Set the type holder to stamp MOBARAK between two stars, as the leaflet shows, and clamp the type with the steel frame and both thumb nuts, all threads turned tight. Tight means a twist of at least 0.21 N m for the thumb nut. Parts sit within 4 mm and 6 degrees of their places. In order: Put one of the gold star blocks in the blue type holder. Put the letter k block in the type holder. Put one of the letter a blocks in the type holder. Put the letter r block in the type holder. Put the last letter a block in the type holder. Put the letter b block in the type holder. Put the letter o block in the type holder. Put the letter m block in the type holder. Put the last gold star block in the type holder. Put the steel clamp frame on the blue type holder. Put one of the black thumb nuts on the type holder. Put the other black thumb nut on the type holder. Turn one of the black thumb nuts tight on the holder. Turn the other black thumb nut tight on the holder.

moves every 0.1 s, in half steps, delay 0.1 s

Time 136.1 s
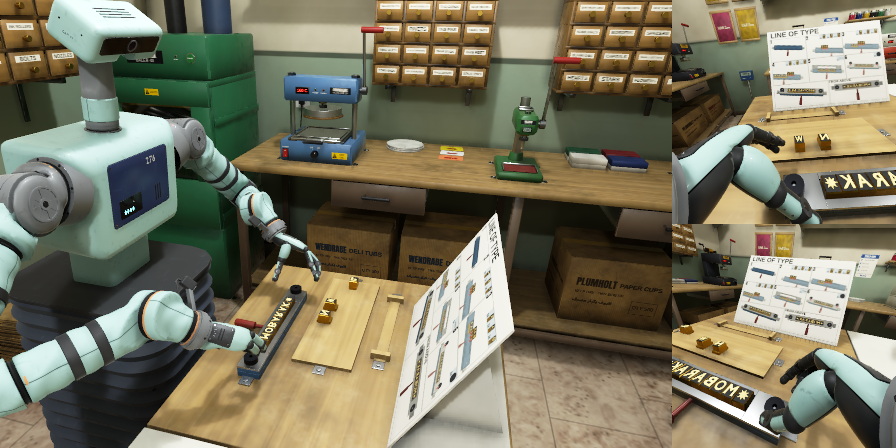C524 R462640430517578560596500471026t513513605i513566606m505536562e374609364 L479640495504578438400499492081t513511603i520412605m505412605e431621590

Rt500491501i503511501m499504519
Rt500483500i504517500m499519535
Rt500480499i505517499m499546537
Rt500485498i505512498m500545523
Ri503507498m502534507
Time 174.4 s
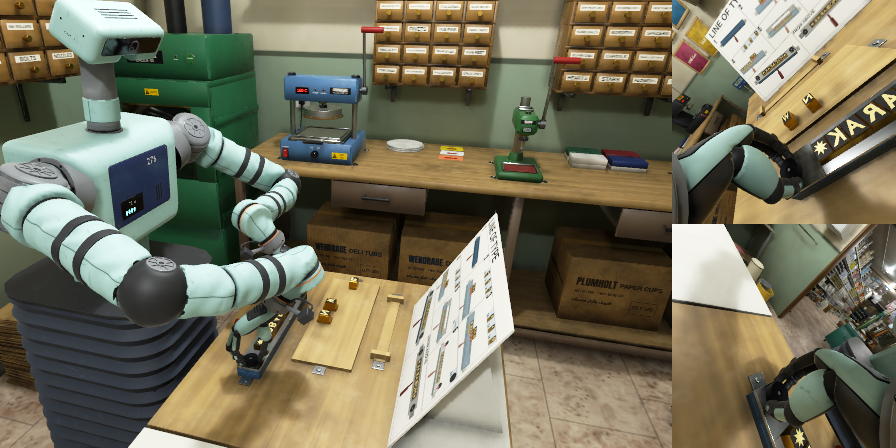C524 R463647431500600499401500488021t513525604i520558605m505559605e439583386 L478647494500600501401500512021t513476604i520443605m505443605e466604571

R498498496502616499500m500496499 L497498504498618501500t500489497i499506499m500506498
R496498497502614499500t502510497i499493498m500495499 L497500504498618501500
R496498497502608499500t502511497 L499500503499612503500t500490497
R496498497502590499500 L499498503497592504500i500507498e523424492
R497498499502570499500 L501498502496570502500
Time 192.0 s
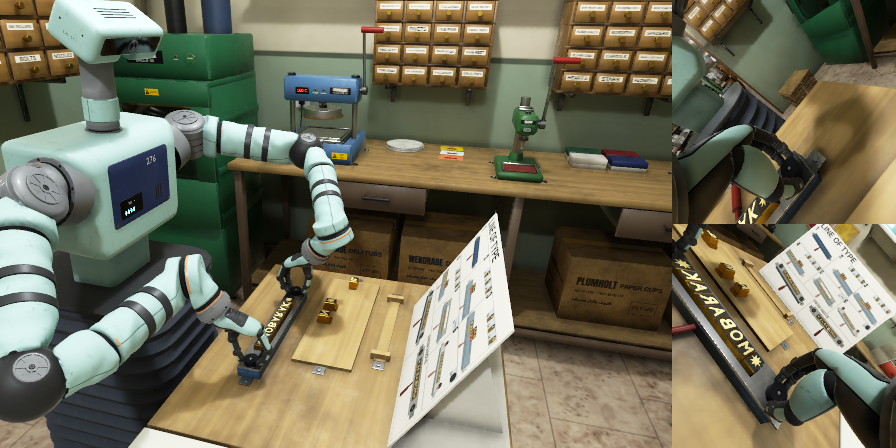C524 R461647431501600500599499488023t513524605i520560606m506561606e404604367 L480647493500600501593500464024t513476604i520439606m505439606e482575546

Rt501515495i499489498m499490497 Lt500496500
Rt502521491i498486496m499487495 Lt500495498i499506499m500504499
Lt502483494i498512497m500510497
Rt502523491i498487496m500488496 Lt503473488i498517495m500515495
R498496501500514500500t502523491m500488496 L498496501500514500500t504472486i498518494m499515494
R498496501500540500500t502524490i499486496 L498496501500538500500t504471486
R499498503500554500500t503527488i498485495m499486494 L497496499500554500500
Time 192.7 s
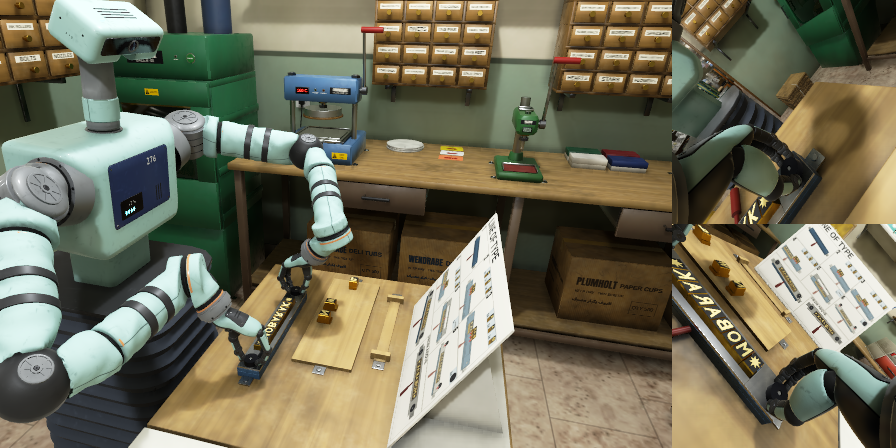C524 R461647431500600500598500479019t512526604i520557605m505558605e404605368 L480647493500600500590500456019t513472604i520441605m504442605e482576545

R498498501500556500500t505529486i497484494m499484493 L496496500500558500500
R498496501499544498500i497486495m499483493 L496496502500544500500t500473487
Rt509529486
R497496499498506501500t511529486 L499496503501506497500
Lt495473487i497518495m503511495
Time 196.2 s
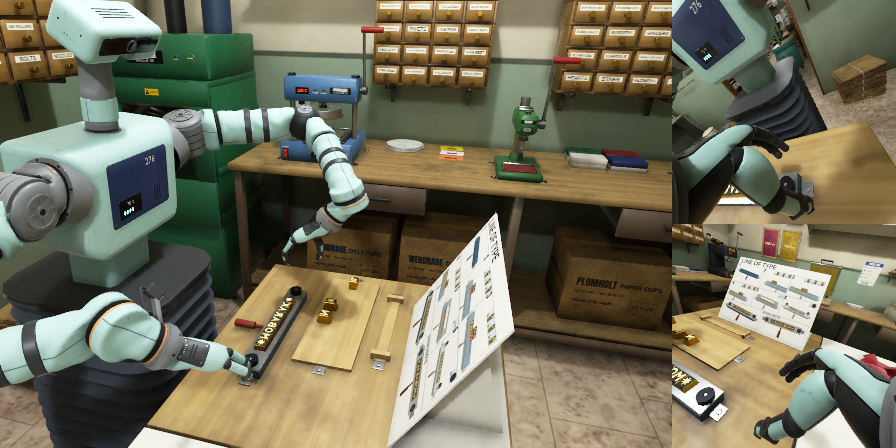C524 R457627399511583555598500480060t512503604i519575605m506576605e359594357 L484631504492597522594499535060t513497604i520424606m505424605e481559559

R499496489506498499500 L516490537514400513500e466520589
L515490540510402515500e455534597
L514490542507402517500e445528596
L514490542503400519500e438518591
L514490542499400519500
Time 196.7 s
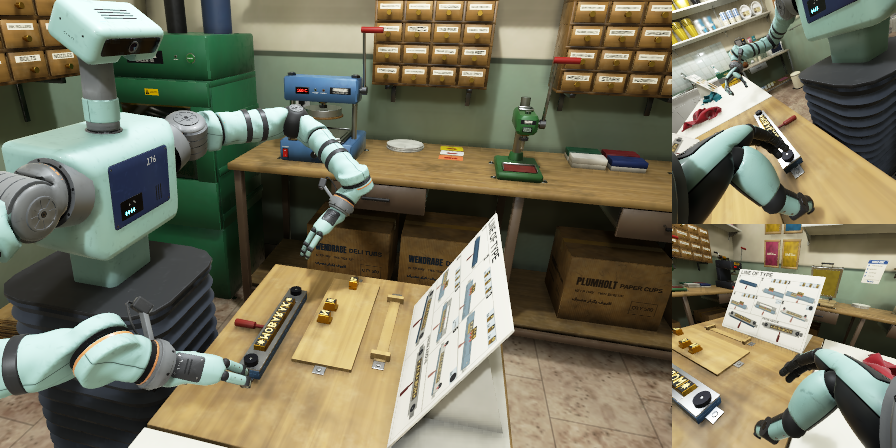C524 R457626395511579561599500483060t512503604i519575605m506576605e357593357 L488629514461591511526499597060t513497604i520424606m505424605e470564583

L512492543494402519500
L510490540492404518500
L508490536492414515500
L506492531492428511500
L503494521492446507500
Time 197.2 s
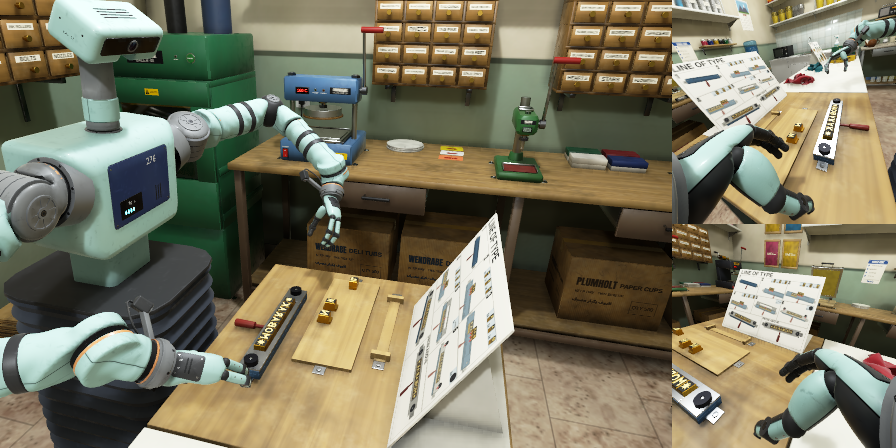C524 R457626395511579561599500483060t512503604i519575605m506576605e357593357 L491626524455583466439499579060t513497604i520424606m505424605e451559603

L501496515493464504500
L500498509496480502500
hold
R498498501
hold
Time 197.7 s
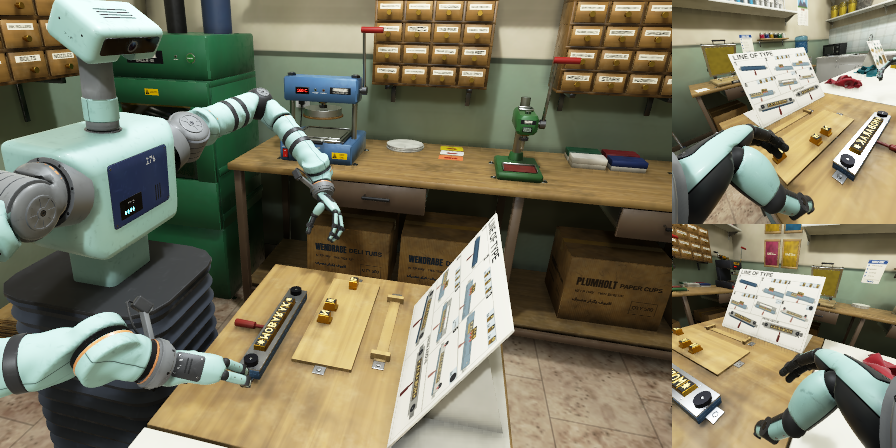C524 R457626395511579561599500483060t512503604i519575605m506576605e357593357 L493626527465579450418500557060t513497604i520424606m505424605e444556607

hold
hold
hold
hold
hold
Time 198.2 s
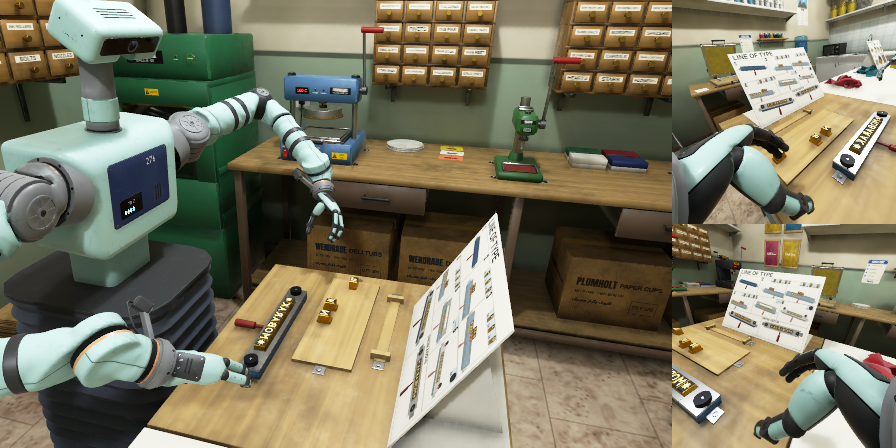C524 R457626395511579561599500483060t512503604i519575605m506576605e357593357 L492626527465579450418500557060t513497604i520424606m505424605e444556607

hold
hold
hold
hold
hold
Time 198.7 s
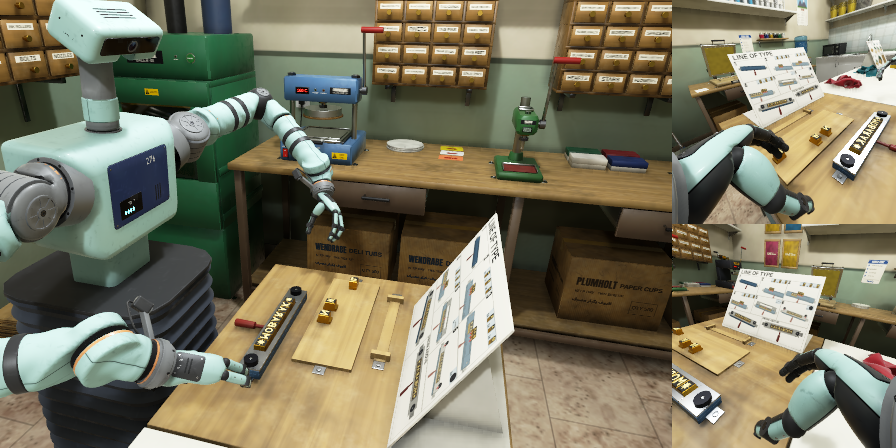C524 R457626395511579561599500483060t512503604i519575605m506576605e357593357 L492626527465579450418500557060t513497604i520424606m505424605e444556607

done
